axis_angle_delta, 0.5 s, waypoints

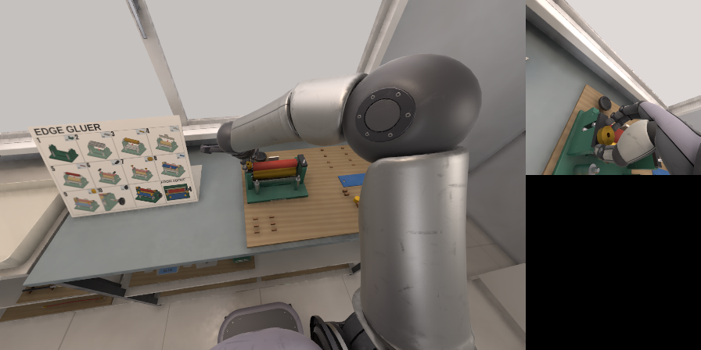R 538 -25 922, 0 -1 -100, 91 -42 0, 32, tips 13 16 105, 20 60 105, 5 61 105, -8 35 48. Base. Head -8 49. Camera 128 -12 1331, 65 -10 -75, -15 -99 0

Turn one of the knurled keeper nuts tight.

position: -0.1 0.1 0.0; rotation: 0.00 0.00 1.00 68.0; gripper: 3.5; thumb: 0.0 -0.1 0.0; index: 0.0 0.2 0.0; middle: 0.0 0.1 0.0; ring: 0.0 -0.1 0.8
base: 0.0 0.0 0.0
head: 0.2 -0.2
